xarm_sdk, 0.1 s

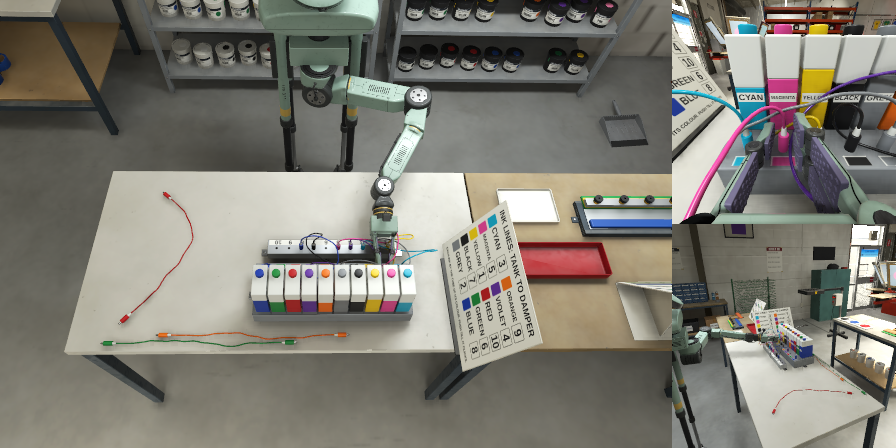R 905 190 95, 98 -3 -22, -3 -100 0, 23. Base. Camera 1550 -20 1434, -51 4 -86, 3 100 3
arm.set_servo_cartesian([905.1, 189.7, 94.6, -180.0, -77.5, -1.5])
arm.set_gripper_position(165)
base.move(0.0, 0.0, 0.0)

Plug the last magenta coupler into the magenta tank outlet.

arm.set_servo_cartesian([885.7, 186.2, 104.6, -184.4, -77.0, 3.2])
arm.set_gripper_position(167)
